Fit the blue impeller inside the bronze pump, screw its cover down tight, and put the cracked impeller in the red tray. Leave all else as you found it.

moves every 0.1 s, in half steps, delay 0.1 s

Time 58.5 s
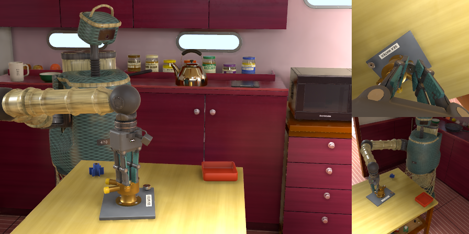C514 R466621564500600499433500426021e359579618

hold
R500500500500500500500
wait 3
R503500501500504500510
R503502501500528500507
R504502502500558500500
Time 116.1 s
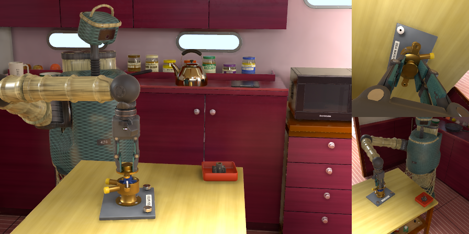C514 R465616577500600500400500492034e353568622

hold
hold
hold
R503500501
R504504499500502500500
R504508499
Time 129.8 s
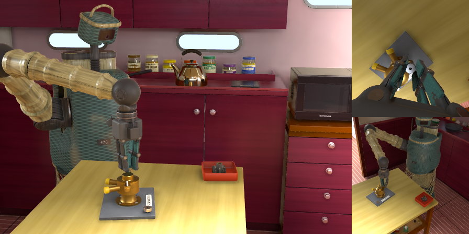C514 R465621591500600500588500548021e354544635

R501498497498616501500
R501498497498616501500
R501498497498616501500
R501498497500616500500
R501498497500618500500
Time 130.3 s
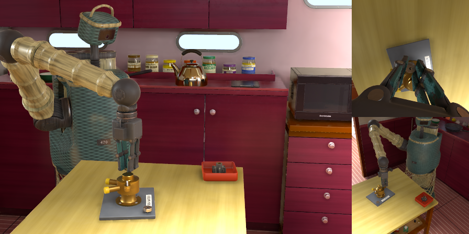C514 R465621591500600500585500448021e361533644

R501498497498618501500
R501496497498606501500
R501496497498588501500
R501496497500554500500
R501496497500522500500
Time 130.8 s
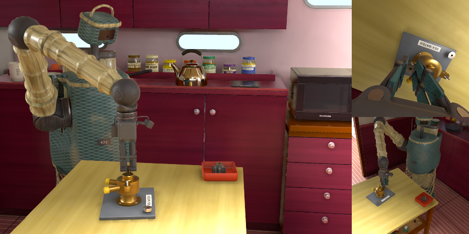C514 R464621591500600500511500401021e370522654

hold
hold
R500500500
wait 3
R502498499500470500510
R502496499498436501506
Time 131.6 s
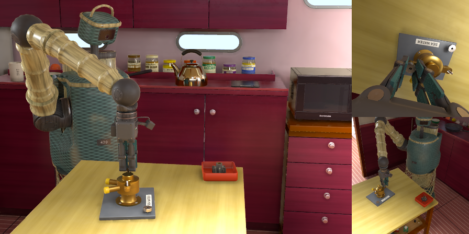C514 R464621591500600500495500400021e372521656

R501496497500408500500
R500498500500390500500
R499498498500384500500
R500498500500386500500
R501498502500388500500
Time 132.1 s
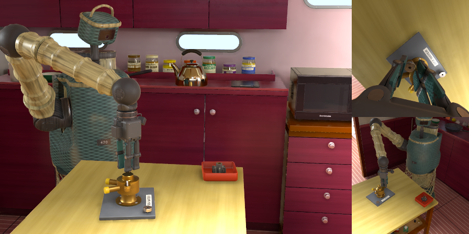C514 R464620590500600500571500430027e362530646

R501502502500386500500
R500500500500386500500
R500500500500386500500
R500500500500388500500
R500502500500390500500
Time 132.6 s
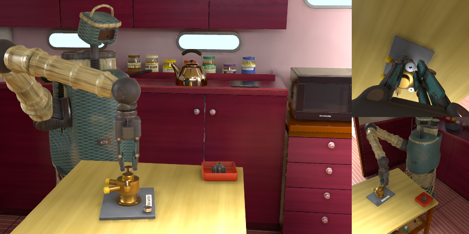C514 R465620590500600500596500527027e354543636

R501500502500392500500
R501500502498392501500
R500502500498392501500
R500500500500392500500
R501500502501392502500
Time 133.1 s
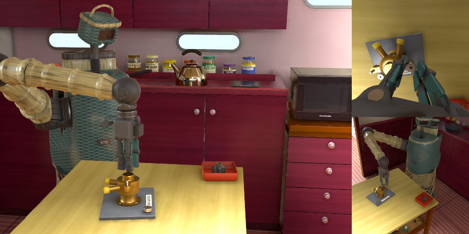C514 R465620590500600499528501596027e350553630

R500500500501392502500
R503500501500392500500
R500500500500392500500
R501500502500390500500
R501502502500392500500
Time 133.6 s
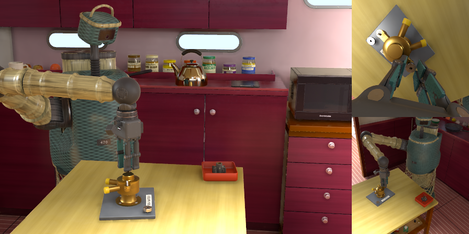C514 R465620590500600499433501575027e349562625

R500500500500392500500
R500500500501392502500
R500502500498394501500
R503504501498396501500
R500502500500396500500
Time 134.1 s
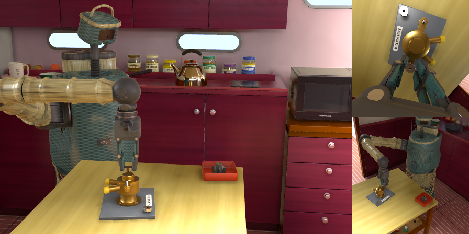C514 R465620590500600500401500484027e348570622

R501502502500398500500
R501502502500408500500
R503502501500426500487
R504506499501480502500
R500504500500540500500
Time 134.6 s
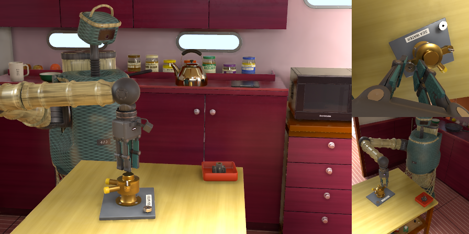C514 R465620590501600500448500415026e348576620

R501502497500578500500
R501502497500596500500
R502502499500606500492
R502502499500608500500
R502502499500606500500
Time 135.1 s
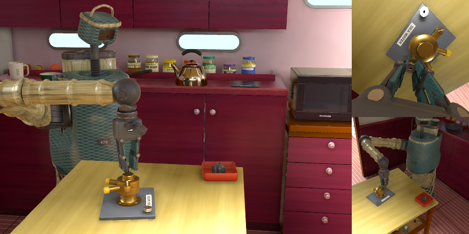C514 R465621591500600500407500464021e348571621

R501502497500608500500
R501502497500610500500e502476511
R501502497500610500500
R501500497500610500500
R502500499500612500500
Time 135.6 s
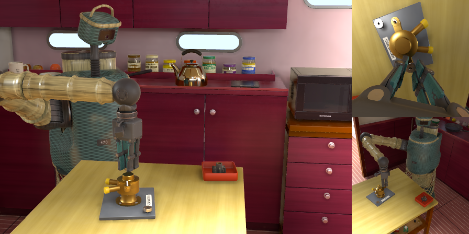C514 R465621591500600500418500558021e348564624

R502500499498612501500
R502500499498612501500
R501500497500610500500
R501500497500610500500
R501500497500612500500
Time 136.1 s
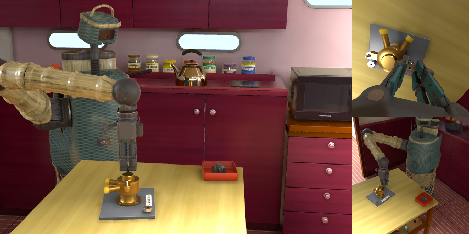C514 R465621591500600500506500600021e350555629

R501500497500612500500
R502500499500612500500
R501500497498612501500
R501500497498614501500
R501500497500614500500
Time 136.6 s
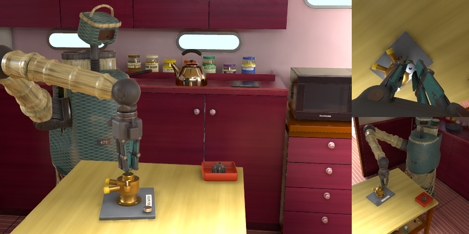C514 R465621591500600500588500548021e354545635

R501500497500616500500
R501500497498616501500
R502500499498616501500
R502500499498618501500
R501500497500618500500
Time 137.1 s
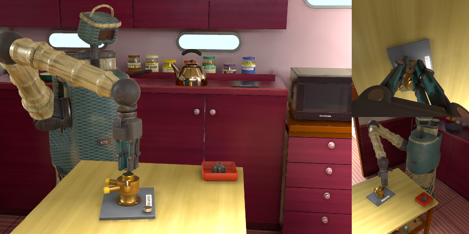C514 R465621591500600500585500448021e360534643

R501500497500618500500
R501500497498606501500
R501498497498588501500
R501498497498556501500
hold
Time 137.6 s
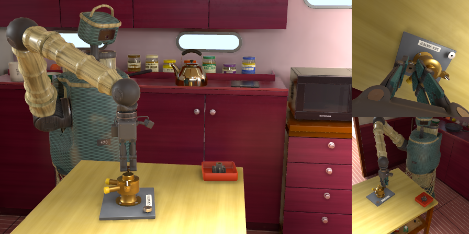C514 R464621591500600500505500400021e369523653

R501498497500506500500
hold
R500500500500500500500
hold
hold
